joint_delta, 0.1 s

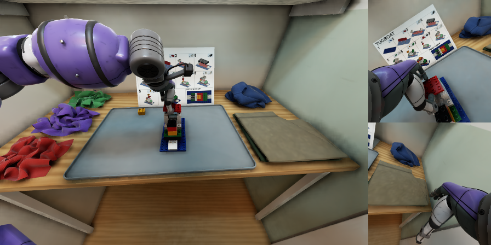R joints 131 78 -73 116 -106 83 -134, 513 -335 166, 0 0 -100, 99 -14 0, 96, tips 15 -12 123, 21 106 124, 4 106 125, -13 107 122. L joints 147 57 -102 119 67 -81 88, 548 205 121, 3 -9 -100, -93 -37 0, 26, tips 16 -19 107, 16 -75 108, 6 -45 65, -10 -42 58. Torso joints 276. Base. Head 21 39. Camera 205 30 369, 72 27 -63, 35 -94 0

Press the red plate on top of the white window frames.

L500499500501499500502485t500486496i502515495m500500498r500500498 B500500500
